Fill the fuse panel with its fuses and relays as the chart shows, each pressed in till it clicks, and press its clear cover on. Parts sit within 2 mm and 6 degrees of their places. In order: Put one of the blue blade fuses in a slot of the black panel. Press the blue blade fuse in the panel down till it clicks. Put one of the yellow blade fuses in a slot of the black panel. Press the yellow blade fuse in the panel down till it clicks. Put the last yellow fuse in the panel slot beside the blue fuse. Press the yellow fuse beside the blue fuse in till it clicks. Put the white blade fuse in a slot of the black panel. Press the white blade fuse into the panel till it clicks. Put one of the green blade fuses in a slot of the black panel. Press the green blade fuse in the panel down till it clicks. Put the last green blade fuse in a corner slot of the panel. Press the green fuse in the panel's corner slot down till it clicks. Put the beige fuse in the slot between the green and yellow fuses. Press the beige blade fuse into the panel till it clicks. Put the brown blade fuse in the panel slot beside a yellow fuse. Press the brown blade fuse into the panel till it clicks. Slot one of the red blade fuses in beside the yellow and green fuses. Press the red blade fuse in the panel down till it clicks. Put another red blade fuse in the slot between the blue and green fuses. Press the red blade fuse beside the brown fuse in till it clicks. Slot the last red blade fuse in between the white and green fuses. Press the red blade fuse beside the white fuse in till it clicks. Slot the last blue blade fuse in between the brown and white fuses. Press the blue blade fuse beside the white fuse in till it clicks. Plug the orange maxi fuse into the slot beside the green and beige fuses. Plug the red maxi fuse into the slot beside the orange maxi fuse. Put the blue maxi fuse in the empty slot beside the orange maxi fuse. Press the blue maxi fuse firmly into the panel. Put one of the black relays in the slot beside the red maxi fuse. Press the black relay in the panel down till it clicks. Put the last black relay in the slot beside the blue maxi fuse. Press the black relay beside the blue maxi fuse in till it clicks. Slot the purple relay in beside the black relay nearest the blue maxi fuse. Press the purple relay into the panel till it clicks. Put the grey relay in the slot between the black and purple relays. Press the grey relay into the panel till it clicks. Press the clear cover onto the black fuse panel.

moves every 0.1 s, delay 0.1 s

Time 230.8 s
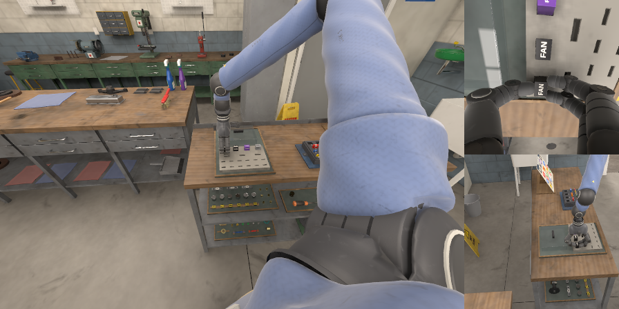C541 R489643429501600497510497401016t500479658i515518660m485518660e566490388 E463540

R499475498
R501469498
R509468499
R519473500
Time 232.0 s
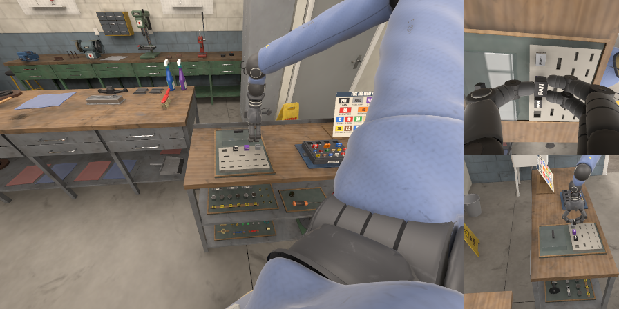C541 R531628433499600497510497401016t500479658i515518660m485518660e605487372 E463540

R555498503
R555497503
R555497504
R556498503
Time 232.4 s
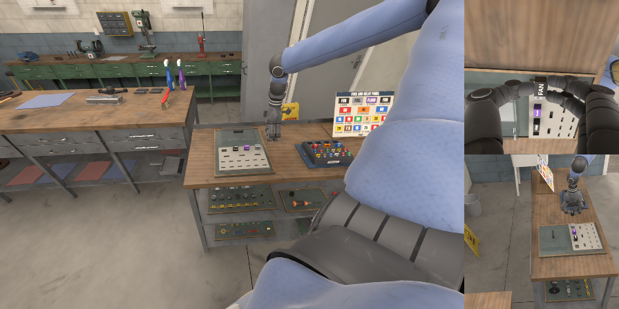C541 R555628435499600496510496401016t500479658i515518660m485518660e621491364 E463540

R556498503
R556497503
R555497503
R555497503
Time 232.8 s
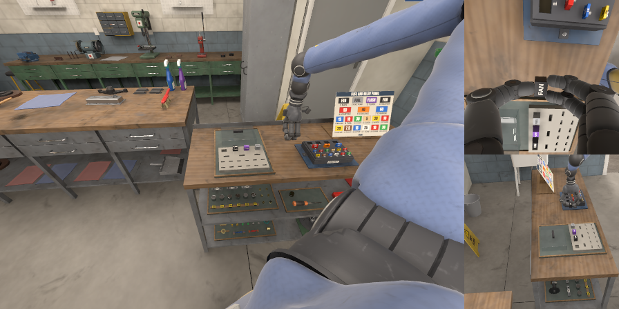C541 R579628437499600496510497401016t500479658i515518660m485518660e632492355 E463540

R555497503
R554498503
R547502502
R537506502
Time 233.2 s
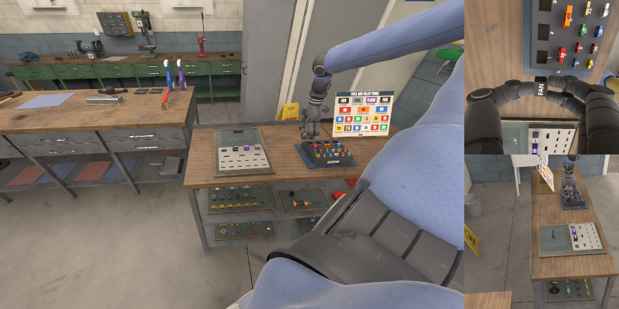C541 R601628439499600496510496401016t500479658i515518660m485518660e637492349 E463540

R522511501t500507497i500492496m500492496
R509514499
R502509499
R500501499
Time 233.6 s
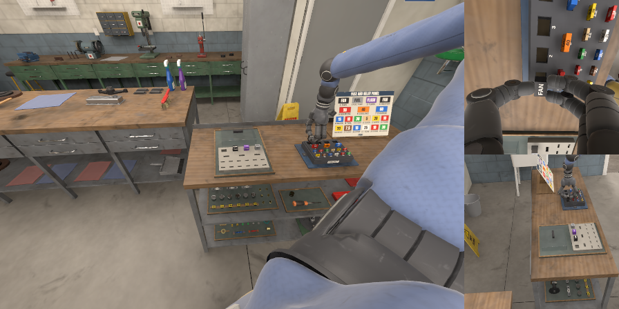C541 R607634440500600496510496401016t500478658i515518660m485517660e639494349 E463540

hold
hold
hold
hold
hold
